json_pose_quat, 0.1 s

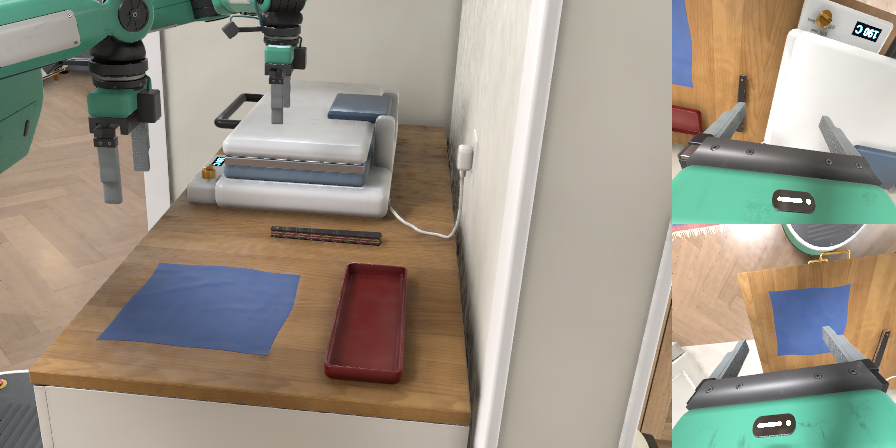R 467 -343 225, 0 0 -100, 0 100 0, 110. L 614 108 206, 0 0 -100, 0 100 0, 110. Base. Camera 765 -1223 552, -3 92 -40, 100 4 3
{"right": {"position": [0.467, -0.343, 0.225], "rotation": [0.002, 0.000, -1.000, -0.001], "gripper": 0.110}, "left": {"position": [0.614, 0.108, 0.206], "rotation": [0.002, 0.000, -1.000, -0.001], "gripper": 0.110}, "base": [0.000, 0.000, 0.000]}

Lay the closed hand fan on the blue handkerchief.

{"right": {"position": [0.467, -0.342, 0.226], "rotation": [0.001, 0.000, -1.000, 0.000]}, "left": {"position": [0.614, 0.108, 0.207], "rotation": [0.000, 0.000, -1.000, -0.001]}, "base": [0.012, 0.004, -0.068]}
